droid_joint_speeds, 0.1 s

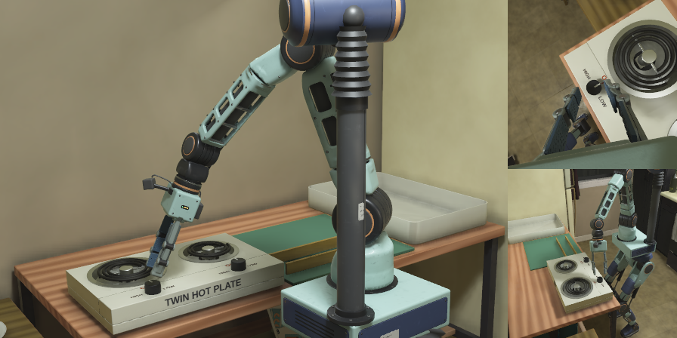R joints -32 13 -4 124 37 30 -74, 398 291 139, 13 39 -91, 95 -31 0, 50. Torso joints 349. Base. Camera -1010 1008 741, 79 -56 -24, -58 -81 -3

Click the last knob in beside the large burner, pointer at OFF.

[-0.31, -0.43, -0.24, 0.03, -0.77, 0.19, 1.48, 0.50, 0.000, 0.000, 0.000, 0.00]
